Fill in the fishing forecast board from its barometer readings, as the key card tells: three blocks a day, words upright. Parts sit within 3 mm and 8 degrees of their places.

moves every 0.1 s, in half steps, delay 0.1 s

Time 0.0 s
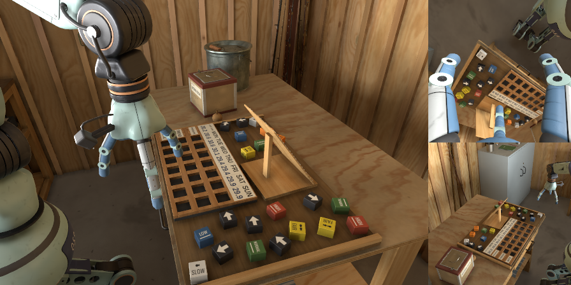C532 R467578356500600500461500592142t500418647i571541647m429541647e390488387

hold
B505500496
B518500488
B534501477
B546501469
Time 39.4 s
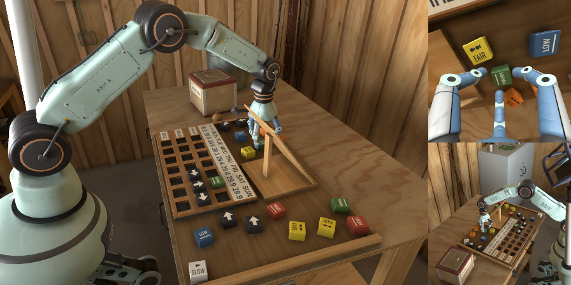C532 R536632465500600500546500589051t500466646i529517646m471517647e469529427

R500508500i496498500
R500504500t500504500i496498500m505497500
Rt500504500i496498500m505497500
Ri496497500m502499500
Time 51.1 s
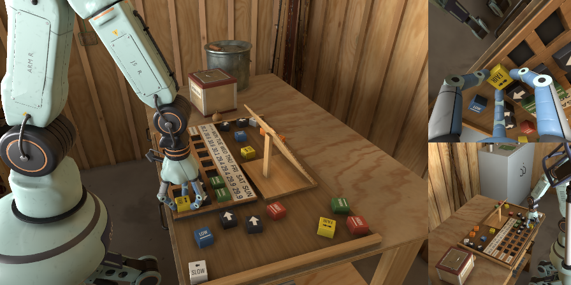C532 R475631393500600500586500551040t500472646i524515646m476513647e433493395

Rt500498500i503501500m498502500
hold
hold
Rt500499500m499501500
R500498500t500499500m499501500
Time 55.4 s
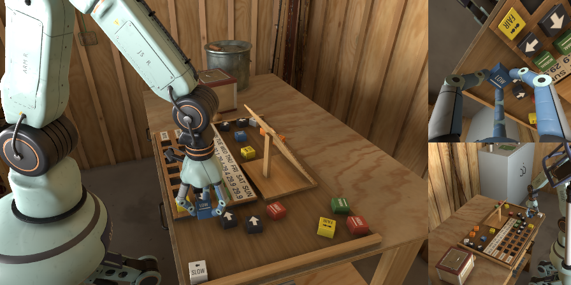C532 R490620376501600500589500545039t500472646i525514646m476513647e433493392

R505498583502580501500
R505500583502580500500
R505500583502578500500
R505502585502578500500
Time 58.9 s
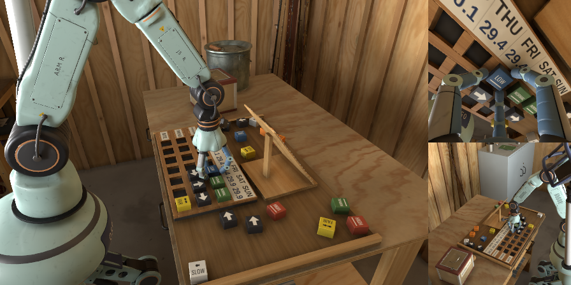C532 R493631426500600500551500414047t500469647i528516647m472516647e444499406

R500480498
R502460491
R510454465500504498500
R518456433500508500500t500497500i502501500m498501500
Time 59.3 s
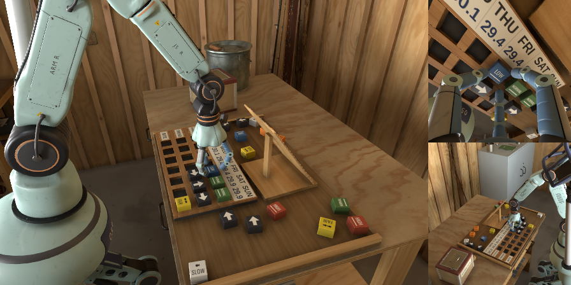C532 R493626425500600500551500414047t500469647i528516647m472516647e441497405

R522472408498514500500
R525490397498518500500t500498500
R527498394500522500500
R529500394500522500500
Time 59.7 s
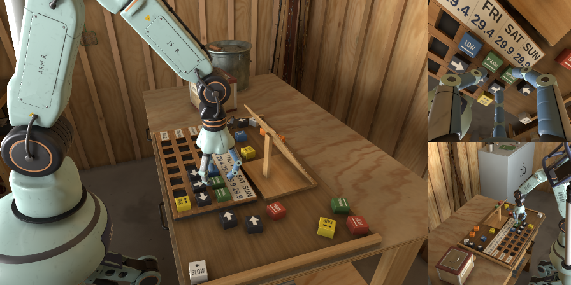C532 R498621404500600500541500409051t500466647i529517647m470517647e438495399

R529500394498522500500
R528500392498522500500
R533500397498522499500
R544500404498522499500
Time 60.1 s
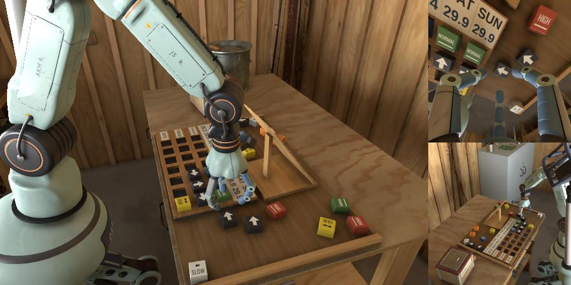C532 R504621381500600501525501403052t500466647i530517647m470517647e442497392

R568502425498522500500
R589502453498522500500
R601502483498522499500
R604500504498522499500
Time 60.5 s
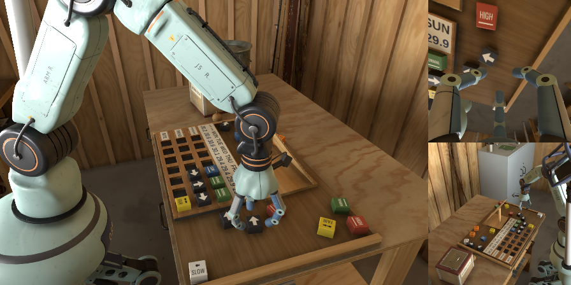C532 R520621367500600500508500400052t500466647i530517647m470517647e453503386

R609500515500522498500
R610500517500520498500
R605502516500520498500
R599506516500518498500
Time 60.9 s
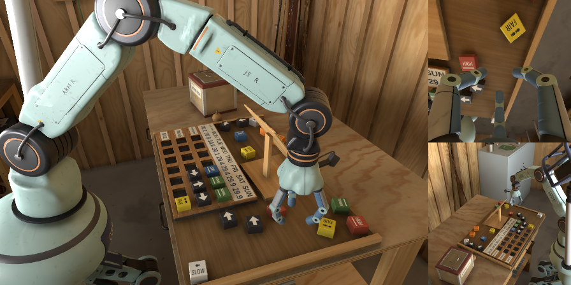C532 R544621370500600499492499400052t500466647i530517647m470517647e467515385

R579512511501512498500
R560516509501506498500
R539520507
R519524503
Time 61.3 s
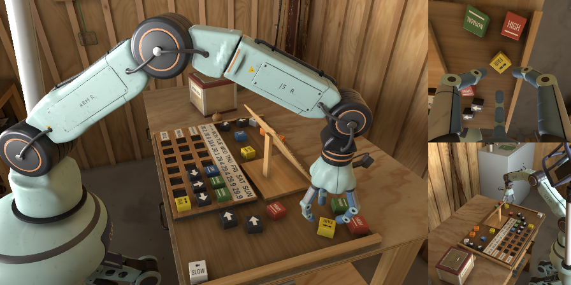C532 R560623372500600500484500401052t500466647i530517647m470517647e478529385

R508518500500500500500
hold
hold
hold
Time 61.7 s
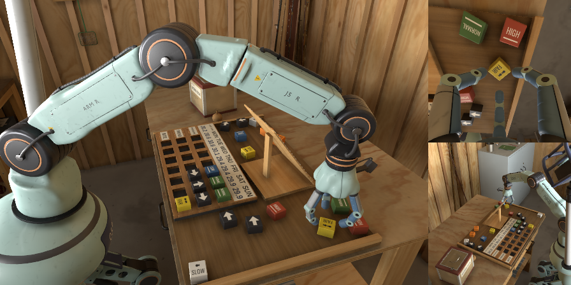C532 R561626372500600500484500401052t500466647i530517647m470517647e481533384

R500506500
R502514500
R502522500
R500526500
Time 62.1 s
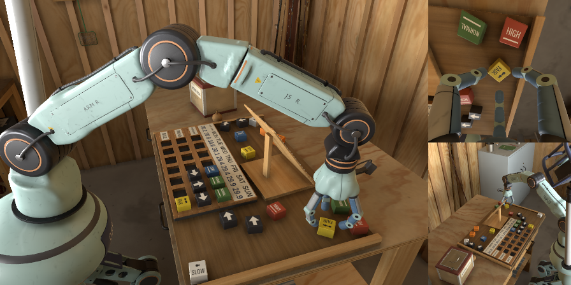C532 R561628372500600500484500401052t500466647i530517647m470517647e481534384

R500528500
R500526500t500505500i496498500m505497500
R500518500
R500510500t500505500i496498500m505497500
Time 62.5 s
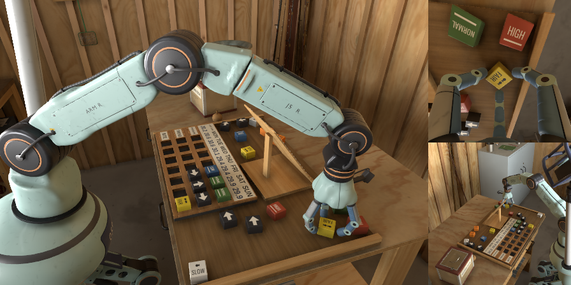C532 R561634372500600500484500401048t500468647i528516647m472516647e483536384

Rt500505500i496497500m506497500
Rt500505500i496497500m505497500
Rt500501500i499500500m502499499
Rt500503498i495498498m506497497
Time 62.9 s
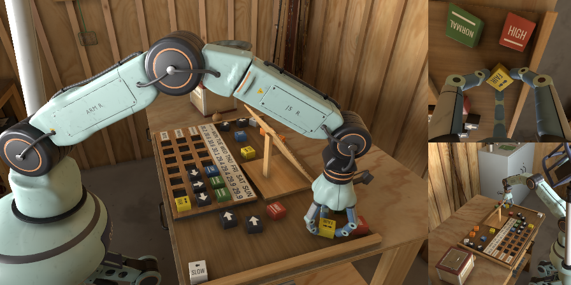C532 R561635372500600500484500401040t500472647i525514647m476514648e483537384

R500498500t500504498i494497498
R500480500
R498458499
R483436492500496500500i495498498
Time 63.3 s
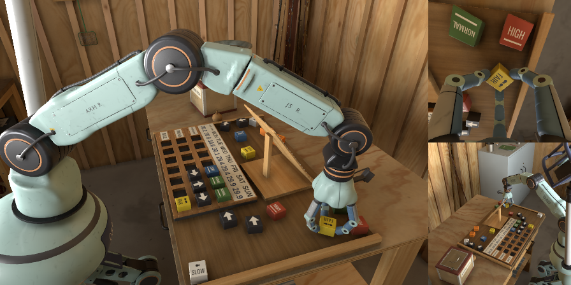C532 R562632372500600500484500401039t500472646i525514647m476513647e482536384

R464426480500488500500
R439442464500466500500
R418470453500444500500
R403490452500434500500
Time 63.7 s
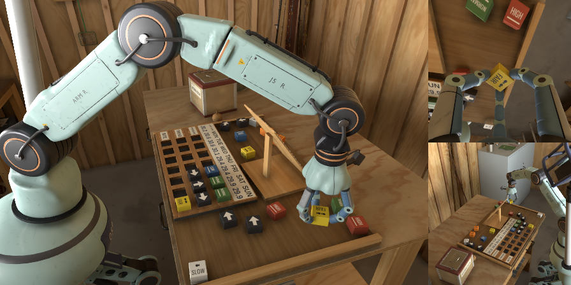C532 R554620368501600500497500400039t500472646i525514646m476513647e474524383

R396496463498428500500
R394500490499426502500
R398500520499426502500
R404500545499426502500
